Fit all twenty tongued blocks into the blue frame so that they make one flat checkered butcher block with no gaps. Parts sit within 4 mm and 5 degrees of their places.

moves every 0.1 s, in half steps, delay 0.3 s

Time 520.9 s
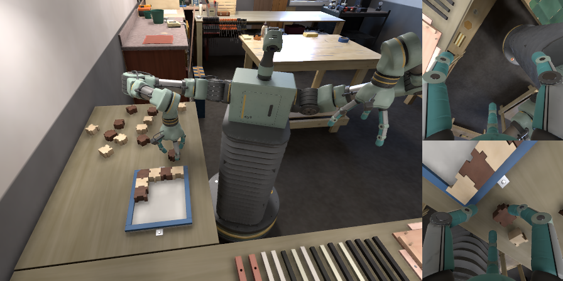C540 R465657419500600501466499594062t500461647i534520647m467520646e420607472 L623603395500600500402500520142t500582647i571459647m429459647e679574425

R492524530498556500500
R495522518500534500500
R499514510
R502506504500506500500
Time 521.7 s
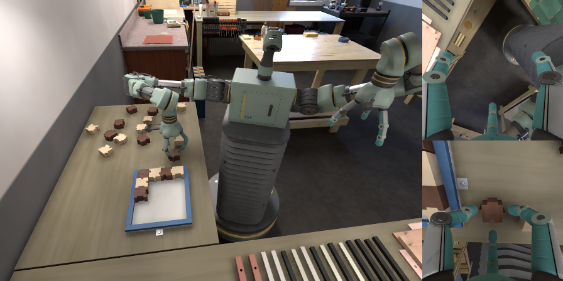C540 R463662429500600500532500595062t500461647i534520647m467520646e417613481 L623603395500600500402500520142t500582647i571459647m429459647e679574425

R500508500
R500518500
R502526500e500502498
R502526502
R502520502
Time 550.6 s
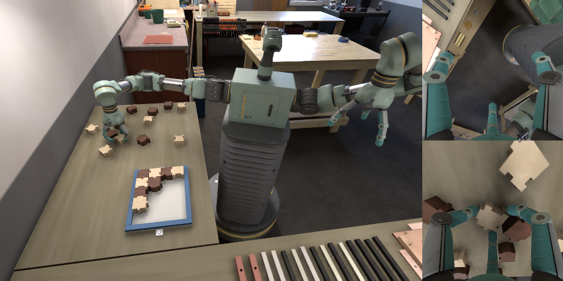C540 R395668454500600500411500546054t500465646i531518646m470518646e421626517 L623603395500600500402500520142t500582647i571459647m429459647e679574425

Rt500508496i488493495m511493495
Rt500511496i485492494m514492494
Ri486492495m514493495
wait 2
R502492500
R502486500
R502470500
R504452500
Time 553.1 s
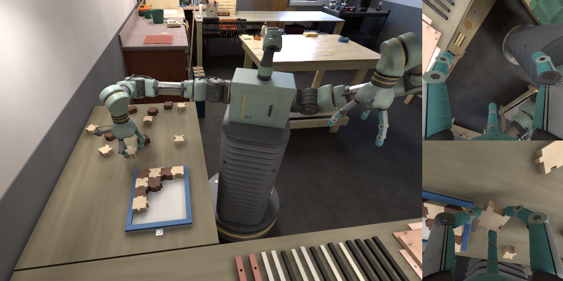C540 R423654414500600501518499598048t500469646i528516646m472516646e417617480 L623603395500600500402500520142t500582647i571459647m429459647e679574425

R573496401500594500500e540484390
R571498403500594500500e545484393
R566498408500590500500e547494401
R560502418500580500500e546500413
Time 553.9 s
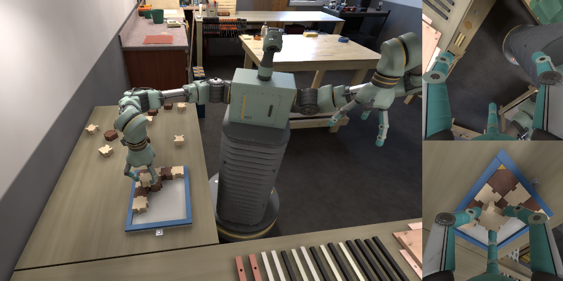C540 R446654380501600501595499531048t500469646i528516646m472516646e429615445 L623603395500600500402500520142t500582647i571459647m429459647e679574425

hold
hold
hold
hold
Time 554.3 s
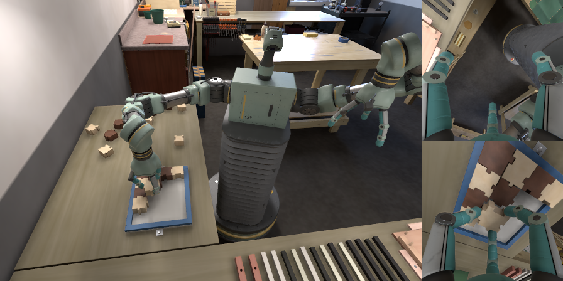C540 R451657374501600501599499512048t500469646i528516646m472516646e432617440 L623603395500600500402500520142t500582647i571459647m429459647e679574425

hold
R500498504
hold
hold
Rt500509497m514494495
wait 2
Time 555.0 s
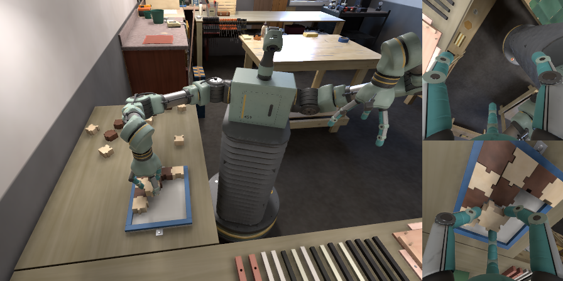C540 R451657374501600500599499511048t500469646i528516646m472516646e432617440 L623603395500600500402500520142t500582647i571459647m429459647e679574425

R500500504502498502500
R500502504
hold
R500500502500498500500
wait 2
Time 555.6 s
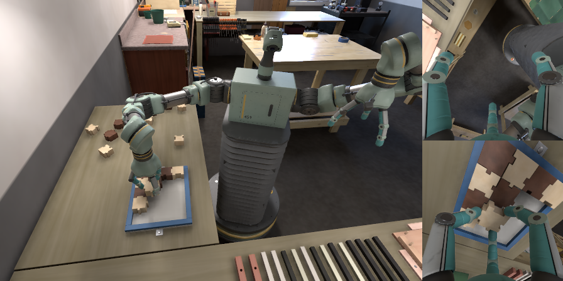C540 R450658374500600501599500511048t500469646i528516646m472516646e432617439 L623603395500600500402500520142t500582647i571459647m429459647e679574425

hold
R502498502
R502500502
R502502502
R500504502
R500506502
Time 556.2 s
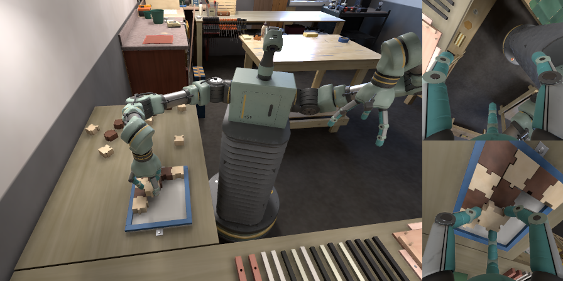C540 R450658374500600501599500512048t500469646i528516646m472516646e432617439 L623603395500600500402500520142t500582647i571459647m429459647e679574425

R500506502
hold
hold
hold
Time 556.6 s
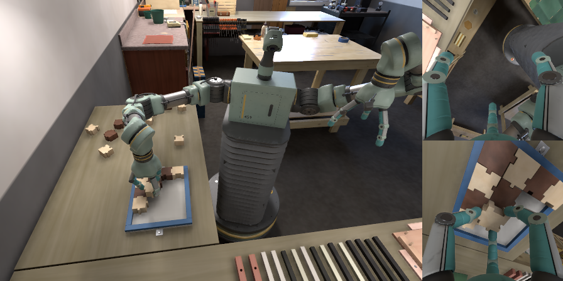C540 R451659374500600501599500512048t500469646i528516646m472516646e432618439 L623603395500600500402500520142t500582647i571459647m429459647e679574425

R500504502
R500510504498498498500
R500516504
R500520504
R500522502
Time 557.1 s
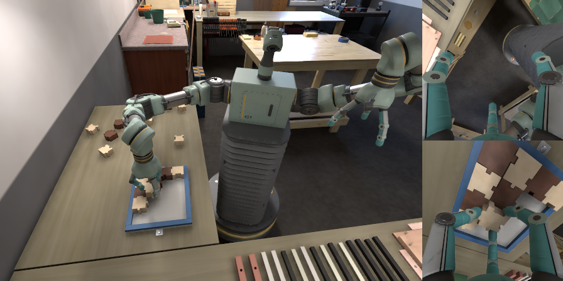C540 R451660374500600501599500512048t500469646i528516646m472516646e432618439 L623603395500600500402500520142t500582647i571459647m429459647e679574425

R500520502
hold
hold
hold
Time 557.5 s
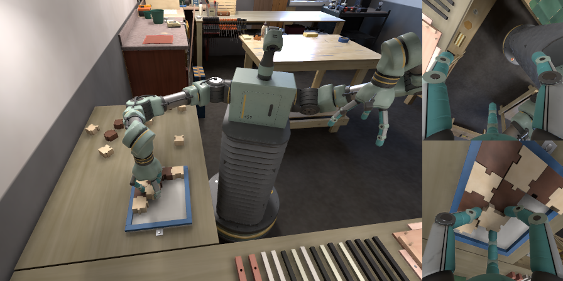C540 R451663374501600500599499513048t500470645i528516646m472517646e431620440 L623603395500600500402500520142t500582647i571459647m429459647e679574425

R500506502t500506499i489495498m511496497
R500500500t500502499i496498499m504498499
R500498500t500499500i501500500m499500500
R500496502t500498500i502501500m498501500
R500490502t500497500i503502500m497502500
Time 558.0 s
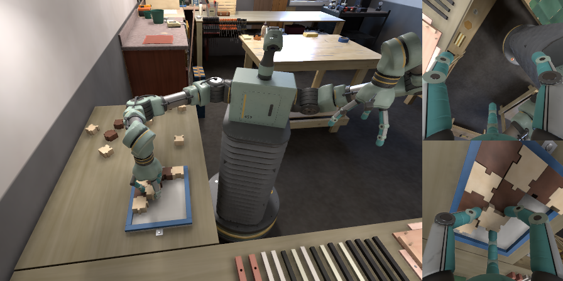C540 R451663374501600500599499513048t500469645i528516646m472517646e431621440 L623603395500600500402500520142t500582647i571459647m429459647e679574425

R500482504t500496500i503502500m497502500
R502474504500500502500t500493501i505503500m495503500
R508470507t500493501i504503501
R523476510i503502501
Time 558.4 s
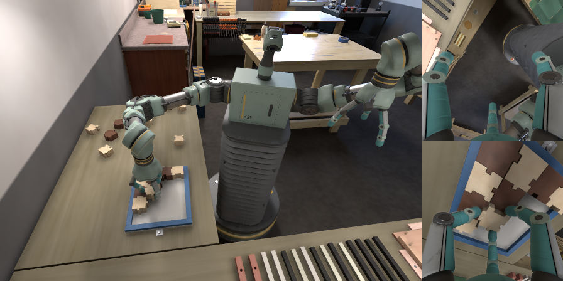C540 R451663374501600501599499513053t500467645i530517646m469518646e432620440 L623603395500600500402500520142t500582647i571459647m429459647e679574425

R539486515m498501500
R541494517
R535500516i501500500
R521502511
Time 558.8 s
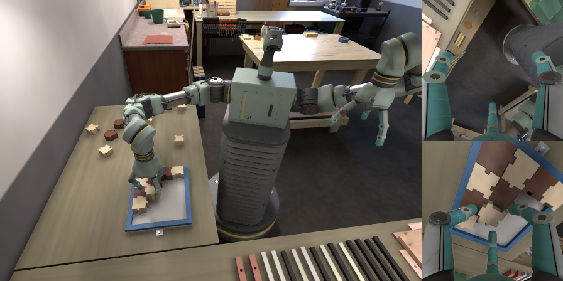C540 R452659375500600501599500513065t500459646i535520646m465520646e432618440 L623603395500600500402500520142t500582647i571459647m429459647e679574425

R512506507
R504512504
R500518502
R498526504
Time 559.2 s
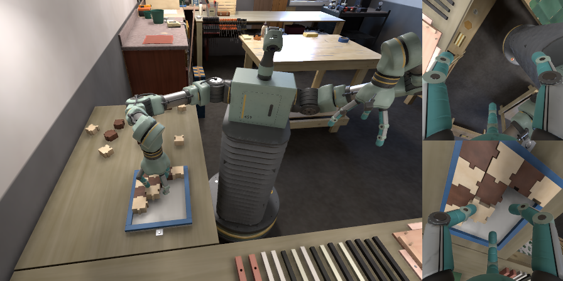C540 R458659377500600501599500513067t500459646i536521647m464521646e432618440 L623603395500600500402500520142t500582647i571459647m429459647e679574425

R498532504
R498532504t500499501
R498524504
R498520504t500498501
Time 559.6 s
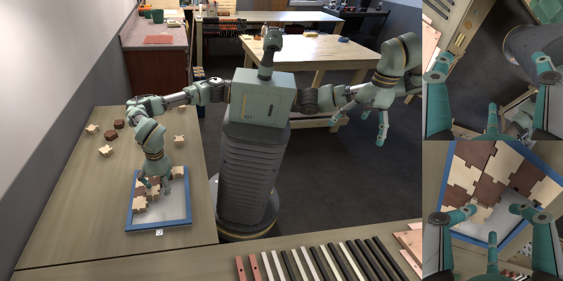C540 R458660377500600500599500513067t500459646i536521647m464521646e432620440 L623603395500600500402500520142t500582647i571459647m429459647e679574425

hold
hold
Rt500497502
hold
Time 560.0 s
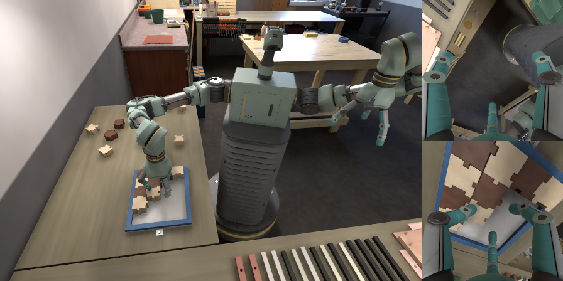C540 R458663377498600499599502513066t500459646i536521647m464521646e431622440 L623603395500600500402500520142t500582647i571459647m429459647e679574425

R498518504502500494500
R498510504t500500501i497499500m502499500
R498496504t500504500i492496499m507496499
R496482506t500509499i487493497m512493498
R493466512t500512497i485491495m515491496
R482458531t500498501i505502501m496502501
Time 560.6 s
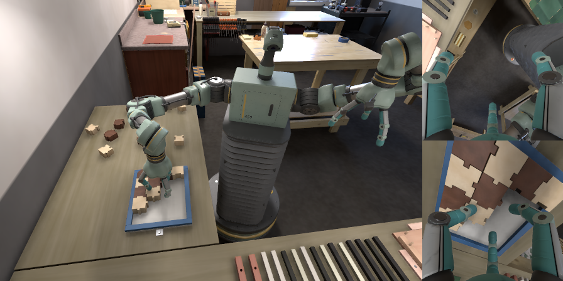C540 R458663377497600499599503513066t500460646i536520647m464521646e432621440 L623603395500600500402500520142t500582647i571459647m429459647e679574425

R464464558
R444476588
R424488615i504503501
R411494630t500499500
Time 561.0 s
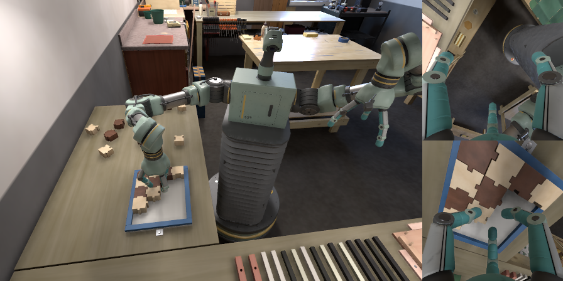C540 R457659379500600500599500513042t500468645i523514644m476514644e431619441 L623603395500600500402500520142t500582647i571459647m429459647e679574425

R406498640
R406498642
R406498642
R406498640
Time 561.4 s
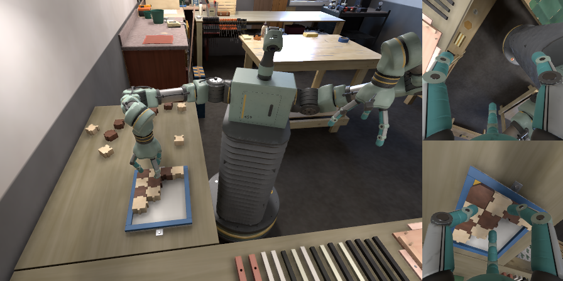C540 R445657396500600500599500513061t500461647i533519647m467519646e422618459 L623603395500600500402500520142t500582647i571459647m429459647e679574425

R406498640
R406498642
R406498642
R406498642
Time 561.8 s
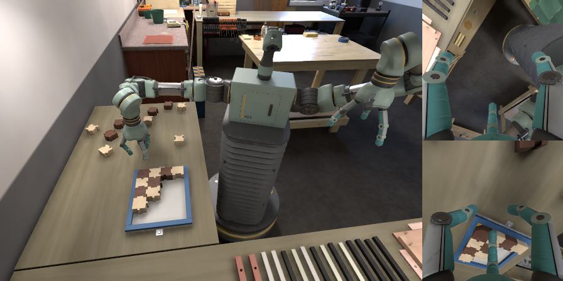C540 R429657420500600500599500513061t500461647i533519647m466519646e417618486 L623603395500600500402500520142t500582647i571459647m429459647e679574425

R406498640
R406498640
R406496640
R408500638500500502500
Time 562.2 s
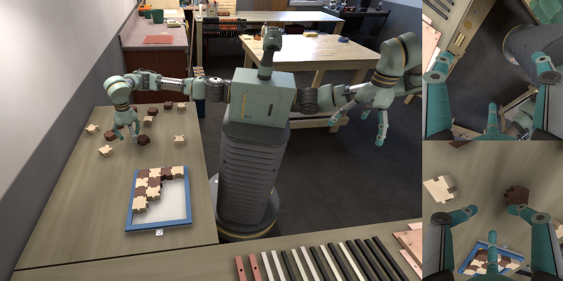C540 R414657440500600500599500513062t500461647i533519647m466519646e419620510 L623603395500600500402500520142t500582647i571459647m429459647e679574425

R413504634
R424514615
R442520590
R464522558
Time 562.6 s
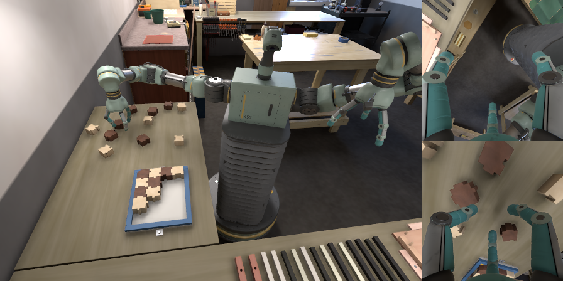C540 R398657464501600500599499513062t500461647i533519647m466519646e425619528 L623603395500600500402500520142t500582647i571459647m429459647e679574425

R482516531
R495510512
R500502504
hold
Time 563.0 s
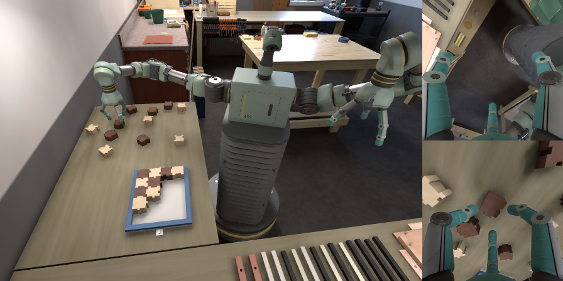C540 R384660484500600500599500513062t500461647i533519647m466519646e429618536 L623603395500600500402500520142t500582647i571459647m429459647e679574425

hold
hold
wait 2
R504496500
hold
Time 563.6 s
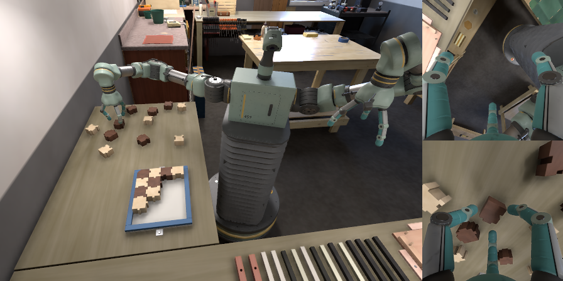C540 R383662485500600500599500513062t500461647i533519647m466519646e429618536 L623603395500600500402500520142t500582647i571459647m429459647e679574425

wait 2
R502502500
R502508500
R504518500
R504526500
R504526502
R502518502
